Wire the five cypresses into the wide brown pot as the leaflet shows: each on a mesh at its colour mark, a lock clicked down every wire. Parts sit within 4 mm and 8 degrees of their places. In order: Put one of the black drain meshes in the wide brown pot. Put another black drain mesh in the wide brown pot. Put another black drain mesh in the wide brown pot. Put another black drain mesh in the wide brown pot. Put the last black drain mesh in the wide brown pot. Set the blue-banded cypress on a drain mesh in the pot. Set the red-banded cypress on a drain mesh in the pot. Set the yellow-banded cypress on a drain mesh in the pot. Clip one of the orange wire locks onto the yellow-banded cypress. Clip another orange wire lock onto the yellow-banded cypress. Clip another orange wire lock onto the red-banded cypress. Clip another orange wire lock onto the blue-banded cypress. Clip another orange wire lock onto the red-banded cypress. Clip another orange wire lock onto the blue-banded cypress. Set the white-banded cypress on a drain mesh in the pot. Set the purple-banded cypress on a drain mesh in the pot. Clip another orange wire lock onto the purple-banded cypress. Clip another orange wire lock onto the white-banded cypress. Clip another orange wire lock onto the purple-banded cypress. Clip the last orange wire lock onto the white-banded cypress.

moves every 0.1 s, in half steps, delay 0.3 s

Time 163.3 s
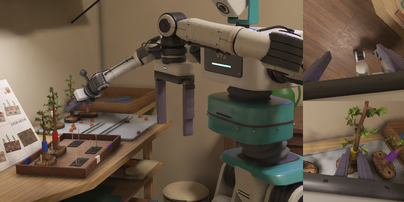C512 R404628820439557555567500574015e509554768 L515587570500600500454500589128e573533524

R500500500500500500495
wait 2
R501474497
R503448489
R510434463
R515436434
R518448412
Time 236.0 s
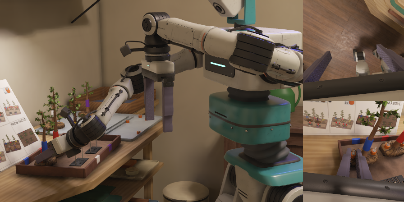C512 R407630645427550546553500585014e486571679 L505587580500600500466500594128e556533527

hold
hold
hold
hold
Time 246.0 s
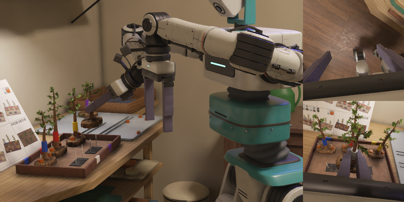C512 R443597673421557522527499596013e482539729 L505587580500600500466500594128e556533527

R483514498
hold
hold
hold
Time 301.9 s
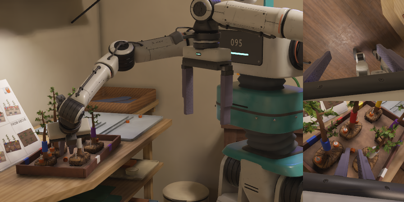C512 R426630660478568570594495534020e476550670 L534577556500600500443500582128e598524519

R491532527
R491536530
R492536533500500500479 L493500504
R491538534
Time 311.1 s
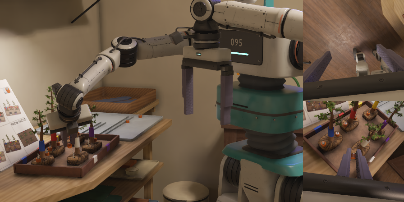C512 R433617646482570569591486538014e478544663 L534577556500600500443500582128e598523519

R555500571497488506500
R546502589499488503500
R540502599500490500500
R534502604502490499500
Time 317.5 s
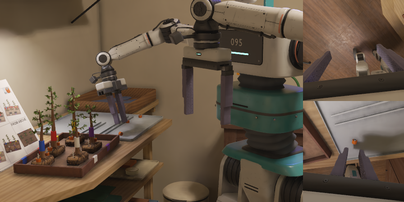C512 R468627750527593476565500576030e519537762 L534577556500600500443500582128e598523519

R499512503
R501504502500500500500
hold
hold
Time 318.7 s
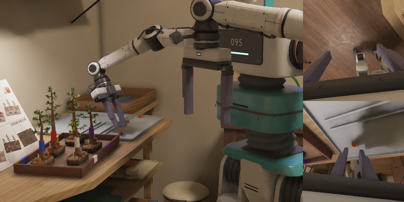C512 R468633751538584461572500569030e505543754 L534577556500600500443500582128e598523519

R500506500
hold
hold
R500498500500500500470
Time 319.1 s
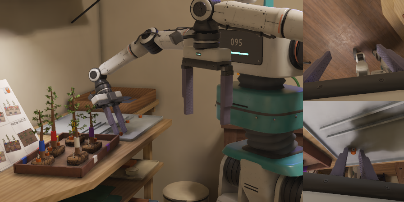C512 R467639751537584459574500567030e502545752 L534577556500600500443500582128e598523519

hold
R500500500
hold
hold
hold
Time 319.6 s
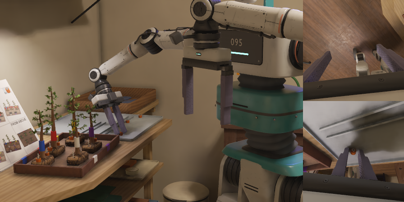C512 R467639751537584460574500567016e502545752 L534577556500600500443500582128e598523519

R502476499
R507452496501500502500
R523450488505498504500
R541458479508496507500e589470551
R544468468513494511500e597472544
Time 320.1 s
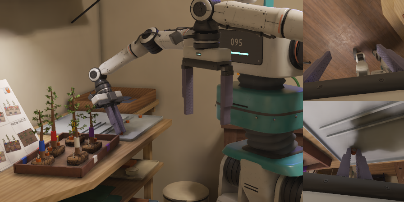C512 R467637751537584460574500567014e503544753 L534577556500600500443500582128e598523519

R540484450518492518500
R528494436522488520500
R514496427521488523500
R504498426519488524500
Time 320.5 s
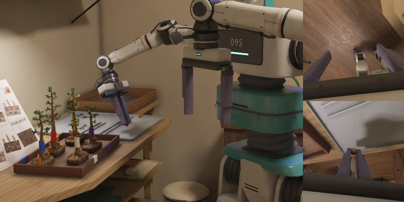C512 R475628747532589467572500569014e521537763 L535577556500600500443500582128e598524519

R496498423520488526500
R492498423520490526500
R487496423520490526500
R484496425520488526500
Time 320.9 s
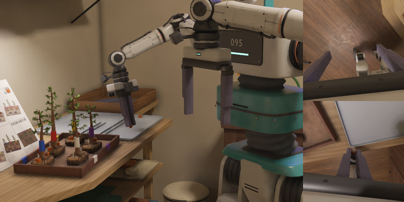C512 R478627732517598486566500575014e532531766 L534577556500600500443500582128e598524519

R479496425518488527500
R476496427518490527500
R474494428518490527500
R471494427517490529500
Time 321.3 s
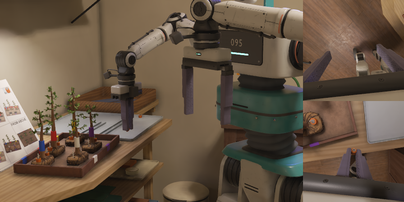C512 R476626715497600503559500581014e526531764 L534577556500600500443500582128e598524519

R470492428517488529500
R467490427516488530500
R464492426516490530500e414550421
R462492427516490530500
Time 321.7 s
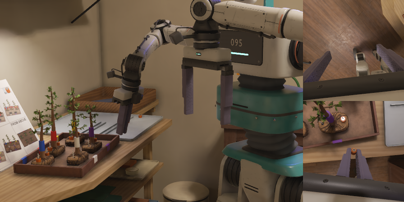C512 R470625699475596515552500585014e509538757 L534577556500600500443500582128e598524519

R459490429516488530500
R459492429514488531500
R455490431512488532500
R453490430514490531500
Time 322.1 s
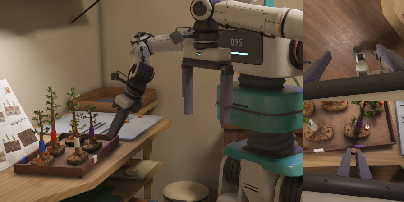C512 R462622682453585523545500590014e490549740 L534577556500600500443500582128e598523519

R447492428514490531500e470528412
R439498435510490528500e480520427
R430508448506492520500e488508450
R432516465504494512500
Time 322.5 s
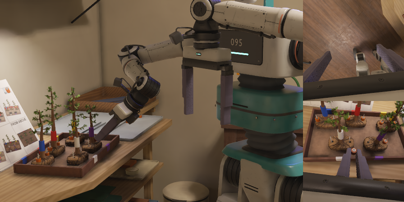C512 R452620667432568527537500593014e480559720 L534577556500600500443500582128e598523519

R448516486
R467514501
R485506506
hold
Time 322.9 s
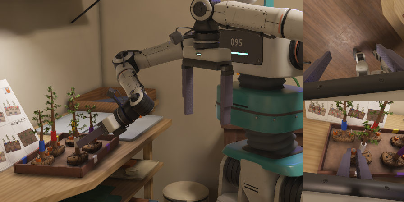C512 R438622655421554527532500595014e477562707 L534577556500600500443500582128e598523519

hold
R500502500
R501504502
R501508502
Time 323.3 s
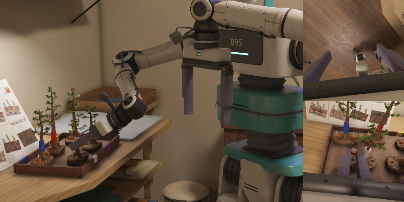C512 R433623655420554526531500595014e477562707 L534577556500600500443500582128e598523519

R501510502
R502510499
R502512499
R500512500
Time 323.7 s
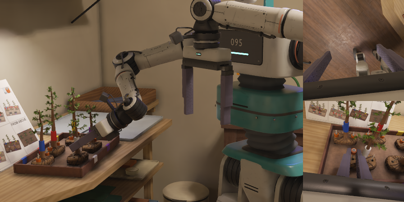C512 R433624655420554526531500595014e477563707 L534577556500600500443500582128e598523519

R500512500
R500510500
R500510500
R500510500
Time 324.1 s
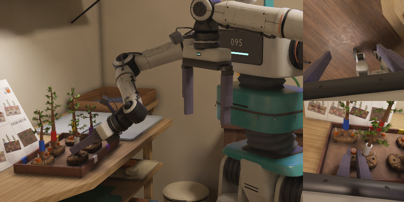C512 R433627655420554526531500595014e478564707 L534577556500600500443500582128e598523519

R500510500
hold
hold
R500500500500500500510
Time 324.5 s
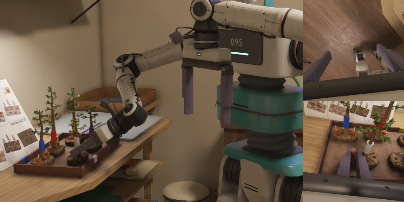C512 R433629655420554526531500595014e478565707 L534577556500600500443500582128e598523519

R500500500500500500506
hold
hold
hold
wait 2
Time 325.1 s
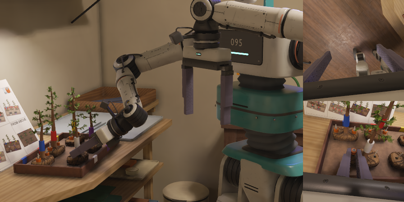C512 R433630655420554526531500595019e478565706 L534577556500600500443500582128e598523519

R498494501
R495486503
R493482504
R492482502
R496488500
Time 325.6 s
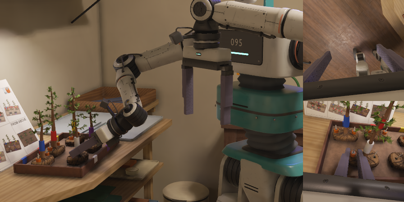C512 R433629655420554526531500595020e478565707 L534577556500600500443500582128e598523519

R498494501
hold
R500500500500500500488
hold
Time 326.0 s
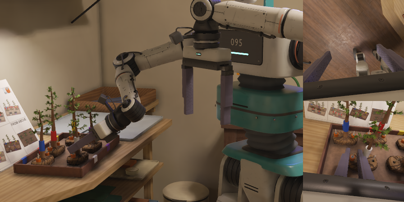C512 R432626655420555526531500595020e478563708 L534577556500600500443500582128e598523519

hold
hold
hold
hold
R500506500
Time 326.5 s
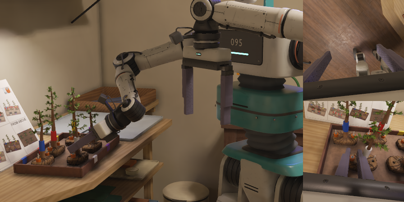C512 R432626656420555526531500595008e478563708 L534577556500600500443500582128e598523519

R500512500
R502520499
R504528498e501508493
R506542499e501510488
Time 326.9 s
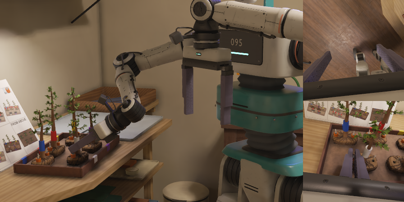C512 R432627656420555526531500595006e478564708 L534577556500600500443500582128e598523519

R507552501
R508558503
R508564503
R508562503
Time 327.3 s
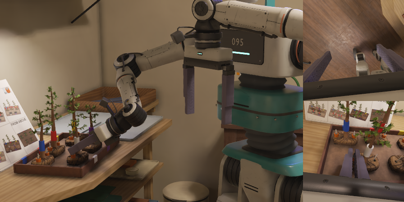C512 R432627655418551527532501595006e478565706 L535577556500600500443500582128e598523519

R508558503
R506544503
R504528503
R504512503
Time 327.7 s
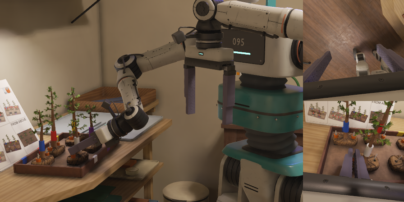C512 R432627655417548528533501594006e478566705 L536577556499600500443500582128e598523519

R502498504
R501492502
R499490503
R500494500
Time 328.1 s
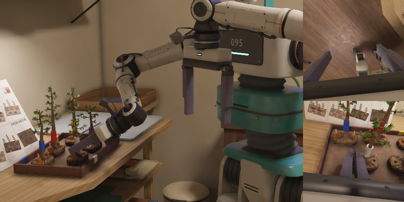C512 R432627655419553527531500595006e478565706 L535577556500600500443500582128e598524519

R500498500
hold
hold
R515488494
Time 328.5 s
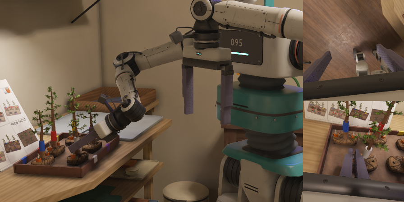C512 R432626656420554526531500595006e478563708 L534577556500600500443500582128e598523519

R534478491
R557472497e497494495
R573472507e498496496
R574482516500500500500e497494499
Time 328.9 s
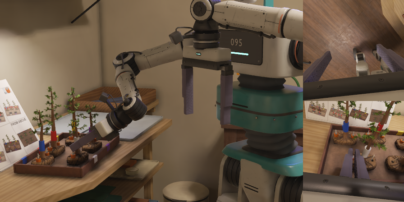C512 R434624655420555526531500595006e478563708 L534577556500600500443500582128e598523519

R567492521e485462481
R550496523e479438468
R534496518e484448470
R519498510e492470480
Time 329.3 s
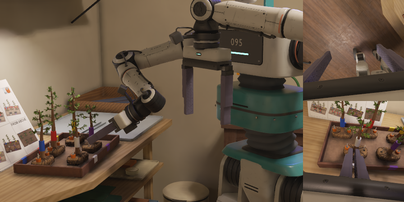C512 R449619657420555525531500595006e477562707 L535577556500600500443500582128e598523519

hold
R501502502
hold
hold
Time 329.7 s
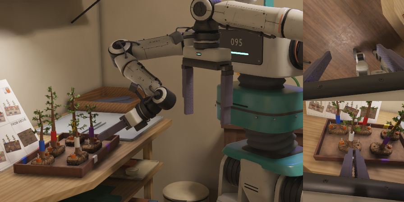C512 R456618660420554526531500595006e474552702 L534577556500600500443500582128e598523519

hold
B500500498
B500500491
B501500479
R499500503 L498500501 B503500465
B504500454
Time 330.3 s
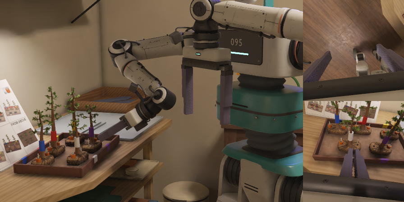C512 R456618661421555526532500595006e474552702 L534577556500600500443500582128e598523519

B505500445
R501500502 L499500503 B505500437
B505499431
B506499427
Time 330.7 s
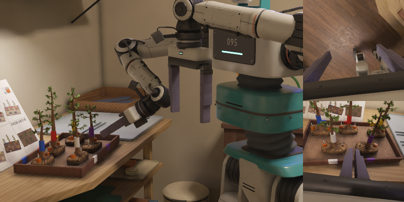C512 R457618677424555536542500591006e479551713 L522577563500600500453500588128e584523519

B506500426
B506500427
B506500430
B505500436
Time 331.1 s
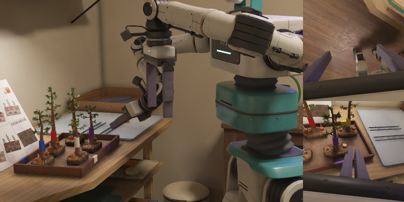C512 R465618705434555551561500579006e493551735 L503577581500600500474500596128e555523523

B504499443
B504499452
R500500500 B503500463
L499500498 B502500475
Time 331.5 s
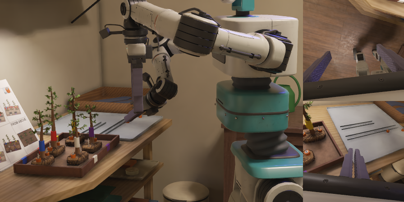C512 R477618729446555564576500565006e512551754 L489577600500600500494500600128e526523533

R499500498 B501500488
R498500496 L501500497
hold
hold
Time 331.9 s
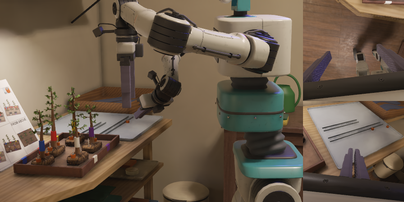C512 R485618741453555569582500557006e524551762 L484577610500600500505500600128e512523542

R501500502
hold
hold
R497500504
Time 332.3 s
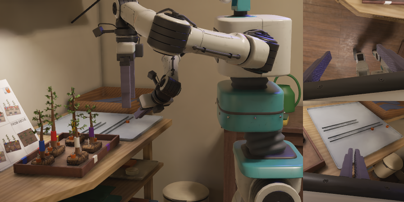C512 R485618740453555569583500556006e524552762 L484577610500600500505500600128e511523542

R481500524500496500500
R462498549500492500519
R447496568501484502500
R440498580501474502500
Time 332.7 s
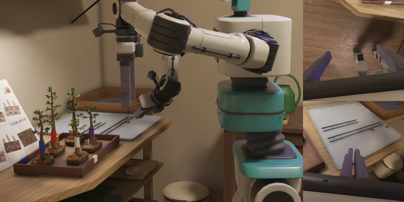C512 R484618741452555569582500557006e524551762 L484577610500600500505500600128e511523542

R441498587501470502500
R446496591501470502500
R456496593502470504500e616498546
R469496597502468504500
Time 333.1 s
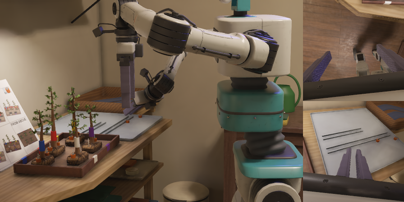C512 R472618757443554562573500568024e537546773 L484577610500600500505500600128e511523542

R485494602501468502500
R500492601502470504500
R522496595502470504500
R535502590501470502500
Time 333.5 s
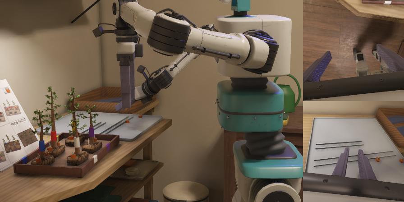C512 R464617778429552548556500583025e561544783 L484577610500600500505500600128e511524542

R531518578501478502500
R521536561499486503500
R505544536500492500500
R493536513
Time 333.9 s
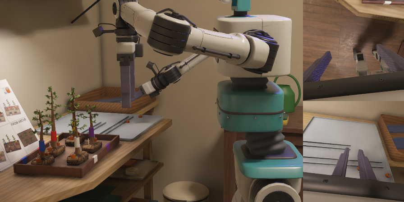C512 R469617800420550532537500593025e584543785 L484577610500600500505500600128e511524542

R492520502
R496506500
hold
hold
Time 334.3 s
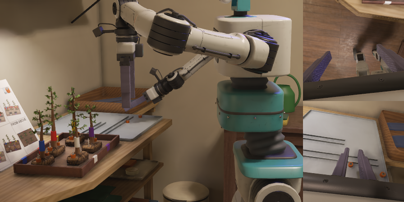C512 R469625806418550527532500595025e583544785 L484577610500600500505500600128e511524542

R499508498
R499518498
R500530500
R500540500
